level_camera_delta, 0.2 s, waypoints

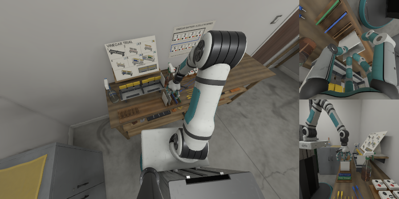R 189 731 520, -12 99 -3, -94 -12 -33, 20, tips 0 -18 147, 58 -19 146, 10 15 146, -10 15 146, -59 -19 146. Base. Head -5 58. Camera 892, 0 85 53, 100 0 0

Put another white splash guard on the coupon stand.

R500506500499500500501t500500499i499500500m501500500r501499500l501500500
